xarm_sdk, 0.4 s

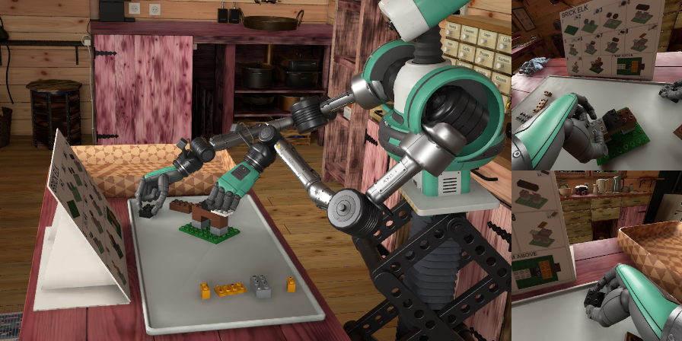R 705 -191 27, 24 56 -80, 92 -39 0, 16, tips 15 24 124, 15 66 126, 7 44 64, -10 42 56, -22 41 51. L 513 -67 80, 26 -24 -94, -66 -75 1, 13, tips 17 -26 106, 18 -66 107, 6 -43 73, -10 -40 65, -21 -39 59. Base. Camera 556 1507 711, -8 -95 -32, -100 7 4
right.set_servo_cartesian([705.2, -191.2, 26.8, 179.9, -37.2, 67.0])
right.set_gripper_position(139)
right.move_thumb(15.2, 24.4, 124.3)
right.move_index(15.2, 65.9, 125.6)
right.move_middle(6.9, 44.3, 63.5)
right.move_ring(-9.8, 41.9, 56.1)
right.move_little(-21.9, 41.1, 50.9)
left.set_servo_cartesian([513.0, -67.4, 79.6, 179.2, -20.7, -41.0])
left.set_gripper_position(115)
left.move_thumb(17.3, -26.5, 106.3)
left.move_index(17.7, -65.5, 107.5)
left.move_middle(6.3, -43.4, 73.5)
left.move_ring(-9.9, -40.0, 65.5)
left.move_little(-21.2, -39.1, 59.5)
base.move(0.0, 0.0, 0.0)

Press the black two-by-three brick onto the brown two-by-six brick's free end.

right.set_servo_cartesian([705.2, -191.2, 26.1, 179.9, -37.2, 67.0])
right.set_gripper_position(7)
right.move_thumb(16.0, 35.9, 122.0)
right.move_index(16.7, 54.0, 122.3)
right.move_middle(6.9, 44.3, 63.4)
right.move_ring(-10.0, 41.4, 56.6)
right.move_little(-21.5, 41.1, 50.8)
left.set_servo_cartesian([513.3, -68.1, 75.6, 179.2, -20.6, -41.0])
left.set_gripper_position(47)
left.move_thumb(17.2, -31.3, 106.4)
left.move_index(17.8, -57.4, 107.7)
left.move_middle(6.3, -43.5, 73.9)
left.move_ring(-10.0, -40.0, 65.8)
left.move_little(-20.9, -39.2, 59.9)
base.move(0.1, 0.0, 0.0)
